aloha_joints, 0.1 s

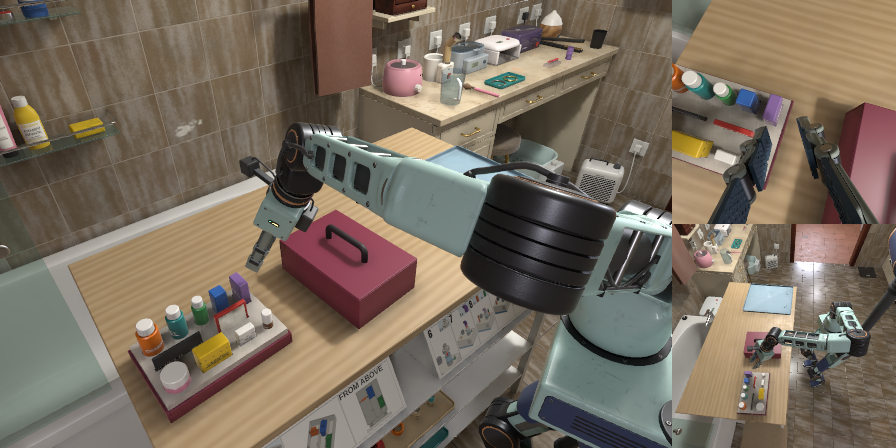R joints -74 61 -85 109 -99 -53 -54, 596 149 169, 48 0 -88, 25 -96 13, 34. Torso joints 382. Base. Camera 126 610 706, 44 -67 -60, -85 -53 -3
[-1.294, 1.067, -1.487, 1.897, -1.721, -0.931, -0.950, 0.24, 0.382, 0.000, 0.000, 0.000]

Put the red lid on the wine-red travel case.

[-1.350, 1.125, -1.561, 1.970, -1.792, -0.924, -0.805, 0.24, 0.382, 0.000, 0.000, 0.000]
